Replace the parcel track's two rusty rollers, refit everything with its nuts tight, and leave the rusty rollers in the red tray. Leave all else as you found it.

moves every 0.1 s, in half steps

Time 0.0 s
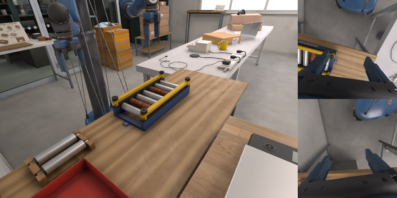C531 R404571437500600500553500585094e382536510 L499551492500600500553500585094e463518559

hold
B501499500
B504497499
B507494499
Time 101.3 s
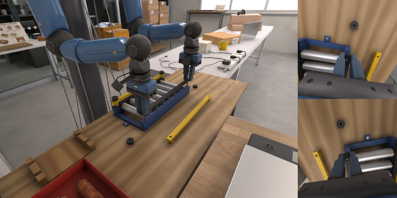C531 R489592371500600500422500562017e416535404 L543592440500600500579500438017e479535488

R500510500 L498510499
R502510501 L498512499
R502510501 L500512500
R501510503 L500510500
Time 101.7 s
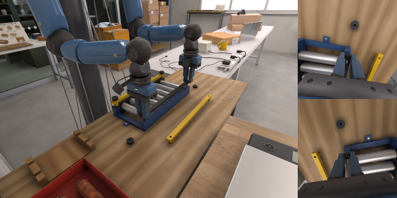C531 R489595371500600500421500562017e416535404 L543595440500600500579500438017e479535488

R499510502 L498510499
R499512502 L498512499
R500512500 L498512499
R502510501 L500510500
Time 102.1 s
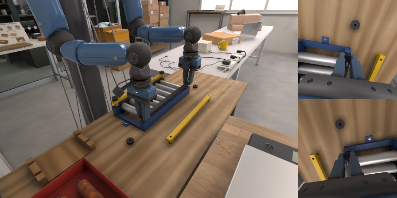C531 R488598371500600500421500562017e416535404 L542597440500600500579500438017e479535488

R502510501 L500510500
R501510503 L500510500
R499510502 L498510499
R499512502500500500517 L498510499500500500517
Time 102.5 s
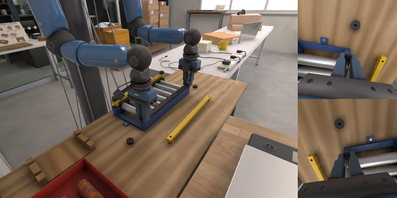C531 R489600371500600500421500562017e416535404 L542600440500600500579500438017e479535488

R500508500 L498508499
R500500500 L500500500
hold
hold
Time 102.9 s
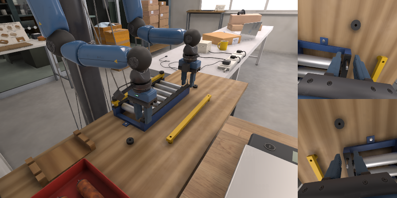C531 R489600371500600500421500562034e416535404 L542600440500600500579500438034e479535488

hold
hold
hold
R498494499 L500494500
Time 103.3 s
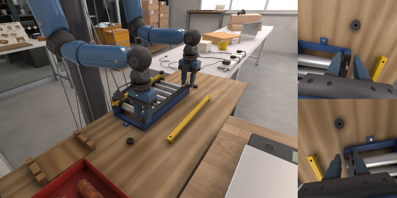C531 R489600371500600500421500562034e416535404 L542600440500600500579500438034e479535488

R500472500 L500472500
R503448499 L503448499
R514434489 L514436489
R531436475 L531436475
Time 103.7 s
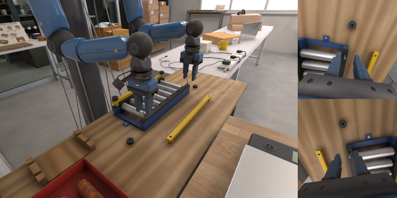C531 R491588369500600500421500562034e417535403 L545589438500600500579500438034e480535487

R555462458 L553462457500500500500
R572490447 L569490443
R570502446 L568502445
R559510454 L559510454
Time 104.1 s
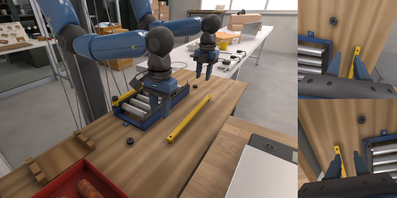C531 R505586358500600500421499562034e432530395 L559586427500600500579501438034e493530477

R548532464 L546532463
R536554473 L534552473
R519556485 L519556485
R505546496 L506546496
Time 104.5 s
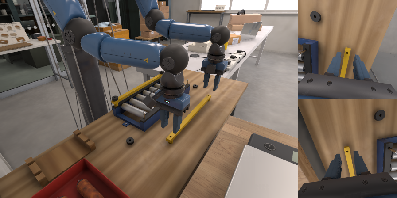C531 R512597353499600500421499562034e442525389 L565597422500600500579501438034e502525470

R497526501 L500526500
hold
R499500502
hold
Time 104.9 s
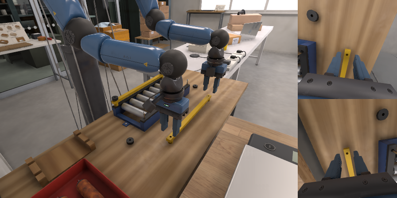C531 R512599354500600500421500562034e442525389 L565599422500600500579500438034e503525469

R500504500 L499504502
R499520497 L499522502
R499538497 L499538502
R501540498 L500540500
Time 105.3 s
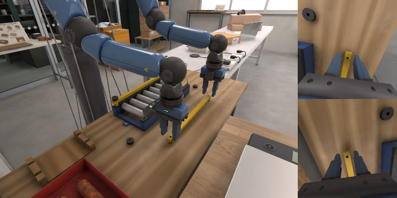C531 R511605353500600500421500562034e443525389 L565605422500600500579500438034e503525469

R501532498 L501532498
R498518499 L500518500
hold
hold
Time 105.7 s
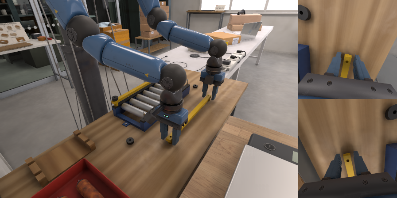C531 R512608353500600500421500562034e444524388 L565608422500600500579500438034e505524468

R499498502500498500475 L497498501500500500476
hold
hold
hold
